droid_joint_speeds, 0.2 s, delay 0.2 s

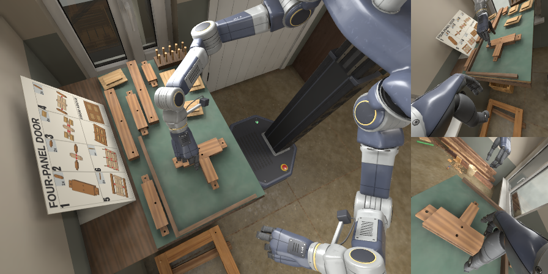R joints 12 69 -69 57 90 -72 -54, 552 31 71, 0 0 -100, -1 100 0, 71, tips 15 -11 123, 16 105 124, 5 45 83, -10 40 66, -22 39 59. L joints 75 54 -48 91 77 -100 -45, 441 387 142, 0 0 -100, -71 71 0, 46, tips 15 -16 124, 24 -77 125, 6 -77 125, -10 -40 66, -22 -39 60. Torso joints 540. Base. Camera 662 259 825, -23 -32 -92, -90 42 8

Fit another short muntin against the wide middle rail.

[0.04, -0.01, 0.00, 0.05, -0.01, -0.01, 0.01, 0.29, 0.000, 0.033, 0.001, 0.000, -0.022, 0.003, 0.001, 0.001, -0.010, 0.000, 0.000, 0.000, 0.000, 0.000, 0.000, 0.00, 0.00, 0.00, 0.00, 0.00, 0.00, 0.00, 0.52, 0.000, 0.000, 0.000, 0.000, 0.000, 0.000, 0.000, 0.000, 0.000, 0.000, 0.000, 0.000, 0.000, 0.000, 0.000, 0.000, 0.000, 0.000, 0.00]
